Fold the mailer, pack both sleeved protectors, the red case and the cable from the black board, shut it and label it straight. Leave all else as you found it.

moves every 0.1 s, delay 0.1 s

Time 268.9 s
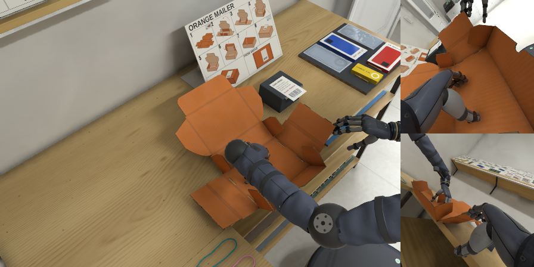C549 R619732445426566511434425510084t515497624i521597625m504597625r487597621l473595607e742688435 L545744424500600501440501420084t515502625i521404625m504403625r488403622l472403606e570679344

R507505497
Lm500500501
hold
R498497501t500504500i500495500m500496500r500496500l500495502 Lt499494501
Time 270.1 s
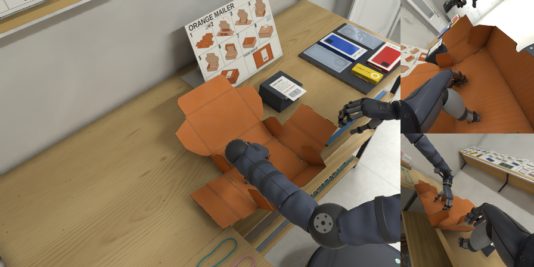C549 R616716447443582503418443504039t515520624i521574625m504574625r488574622l473576609e743687439 L545744424500600501440501420084t515502624i521404625m504403625r488403622l472403606e570679344

R478498509500491484500t500506499i500495499m500497499e461518548 Lt499494501
R477498509500490484500t500502500i500499500m500499500e456514551
R476499510499490484500t500507499i500497500m500498500e451509552
R475499511499489484500t500499500i500502500m499500500e448504548 Lm501501501
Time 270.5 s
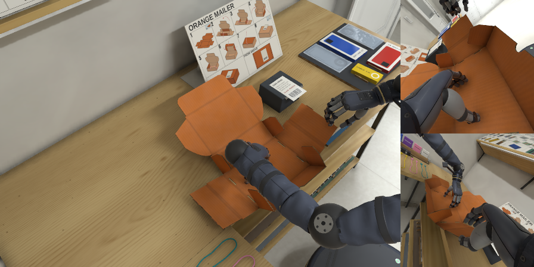C549 R607715450464593497407464491034t515523624i521571625m504572625r488573622l473575609e726694461 L545744424500600502440501420084t515503624i521404625m504403625r488403622l472403606e570679344

R474499511500489485500e447499543 Lt499493501
R473498511500488486500i500502500m500501500e446496537
R472498512500487487500 Lt499493501
R469498513499487488500 Lm500502501
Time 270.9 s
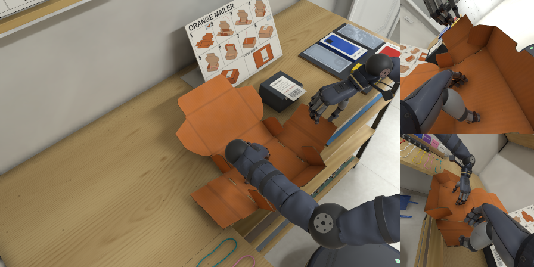C549 R597715455487599492404485475035t515522624i521572625m504572625r488573622l473575609e703695479 L545744424500600502440502420084t515502624i521404625m504403625r488403622l472403606e570679344

R467498514498486489500
R465498514497484491500
R463498515496484493500
R462498516494484495500
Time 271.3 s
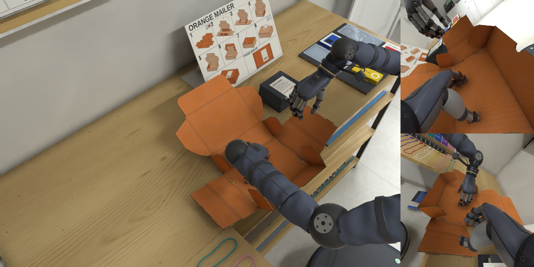C549 R584714460505599489411499454035t515522624i521572625m504572625r488573622l473575609e679691488 L545744424500600502440502420084t515502624i521404625m504403626r488403622l472403606e570679344

R462498517492485497500
R462499518490486499500
R463499518488487500500
R464501516488488499500
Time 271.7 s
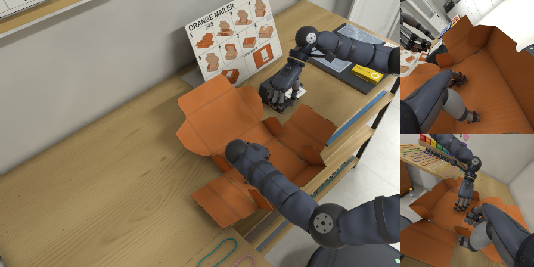C549 R568713467513597477424495435035t515522624i521572625m504572625r488573622l473575609e657684488 L545744424500600502440502420084t515502624i521404625m504403626r488403622l472403606e570679344

R471510511492489497500 Lm500502500
R480518504497491494500
R489515502500495495500 Lt499492501
hold
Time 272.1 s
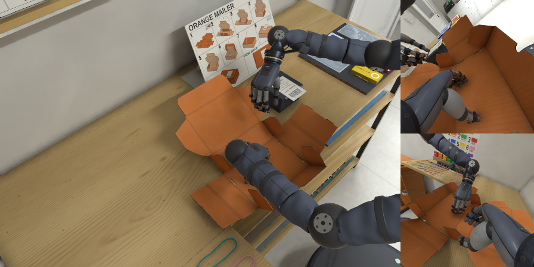C549 R558716469522593470435491425035t515522624i521572625m504572625r488573622l473575609e636674482 L545744424500600502440502420084t515503624i521404625m504403625r488403622l472403606e570679344

R499503502501500500500
hold
Lt500492501
R498502500
